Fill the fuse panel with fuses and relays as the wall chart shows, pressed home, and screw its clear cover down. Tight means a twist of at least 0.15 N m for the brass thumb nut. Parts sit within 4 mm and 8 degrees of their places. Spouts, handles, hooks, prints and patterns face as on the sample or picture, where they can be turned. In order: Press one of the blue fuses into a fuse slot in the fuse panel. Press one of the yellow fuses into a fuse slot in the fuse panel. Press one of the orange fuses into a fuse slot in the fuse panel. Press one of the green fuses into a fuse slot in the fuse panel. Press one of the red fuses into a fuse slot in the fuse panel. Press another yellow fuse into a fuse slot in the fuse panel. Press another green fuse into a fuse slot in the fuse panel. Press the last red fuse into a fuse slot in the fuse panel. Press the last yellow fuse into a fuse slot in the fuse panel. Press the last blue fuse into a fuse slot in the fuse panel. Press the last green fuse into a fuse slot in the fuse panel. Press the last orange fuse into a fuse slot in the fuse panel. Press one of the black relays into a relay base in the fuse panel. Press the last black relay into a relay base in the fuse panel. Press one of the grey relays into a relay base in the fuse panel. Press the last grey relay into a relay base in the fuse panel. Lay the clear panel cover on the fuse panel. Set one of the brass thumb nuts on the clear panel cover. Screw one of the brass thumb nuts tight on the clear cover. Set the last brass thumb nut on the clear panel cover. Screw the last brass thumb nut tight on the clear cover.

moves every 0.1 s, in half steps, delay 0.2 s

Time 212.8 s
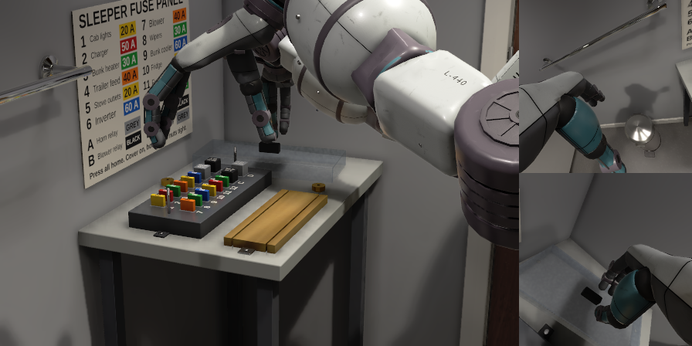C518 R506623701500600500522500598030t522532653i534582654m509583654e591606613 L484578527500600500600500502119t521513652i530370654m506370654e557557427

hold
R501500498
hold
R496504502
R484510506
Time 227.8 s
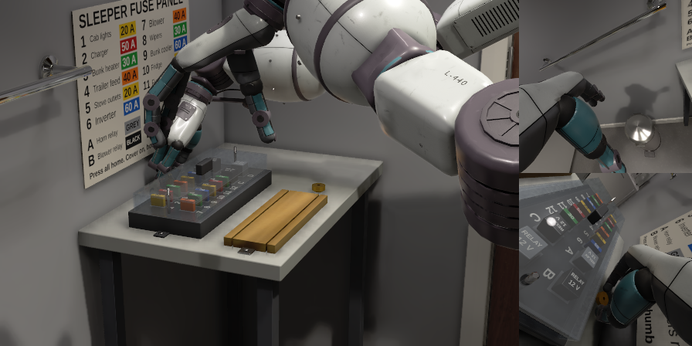C518 R448641674467594513461499408012t522536652i523581654m509554591e571571644 L484578527500600500600500502119t521513652i530370654m506370654e557557427

R500502500501500498500m500500496
Rt501508498i501492498m500500496
Ri501491498m500500496
Rt501508498m500500496
Rm500500497
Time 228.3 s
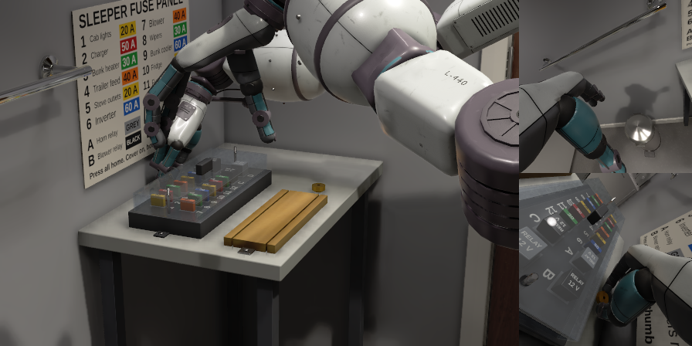C518 R448641673468594513461500408008t522538652i524580654m509554584e571571644 L484578527500600500600500502119t521513652i530370654m506370654e557557427

hold
Rt501509498m500501498
hold
hold
R499502502
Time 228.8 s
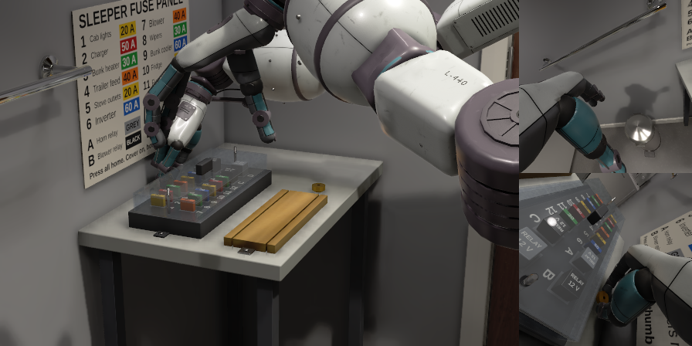C518 R448641673468594513461500408008t522538652i523579654m509554580e571571644 L484578527500600500600500502119t521513652i530370654m506370654e557557427

R499500502
hold
Rt501507499i501492499m500501500
Rt500503499i500496499
Rt500502500i500497500m500500501
